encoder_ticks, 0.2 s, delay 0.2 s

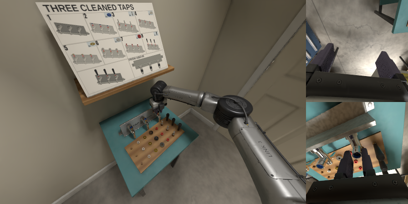R joints 90 29 -97 70 -88 84 -146, 648 -201 917, 0 0 -100, 13 -99 0, 22. L joints -6 122 28 120 127 -89 40, 356 353 1175, 0 0 -100, 0 -100 0, 94. Torso joints 349. Base. Head -19 44. Camera 238 -27 1422, 68 -23 -69, -32 -95 0
3076,2377,943,2844,1052,3001,384,22,1976,3438,2364,3419,3495,1034,2504,94,349,0,0,2048,1834,2548

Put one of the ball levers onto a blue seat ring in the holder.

3081,2386,946,2860,1053,3001,401,28,1975,3438,2364,3419,3496,1034,2505,94,349,0,0,2048,1834,2548
